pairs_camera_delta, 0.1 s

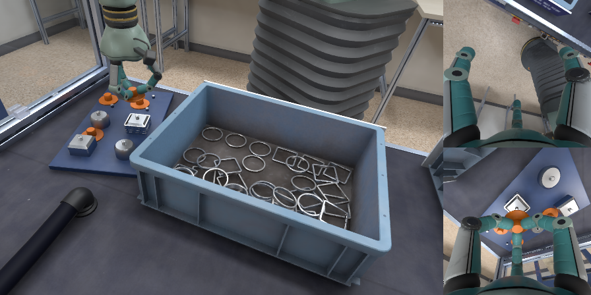R -195 -119 628, -7 75 65, -97 9 -20, 14, tips 0 -15 132, 14 8 132, -13 7 132. L 698 -311 534, -7 75 65, -83 32 -46, 142, tips 0 82 147, 71 -41 147, -71 -41 147. Base. Camera 443, 7 -75 -65

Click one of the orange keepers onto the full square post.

R: position x=-1 y=+16 z=+15 grip=-14 thumb thumb_x=+0 thumb_y=+9 thumb_z=-5 index index_x=-12 index_y=-7 index_z=-8 middle middle_x=+12 middle_y=-7 middle_z=-9 | L: position x=+0 y=+0 z=+0
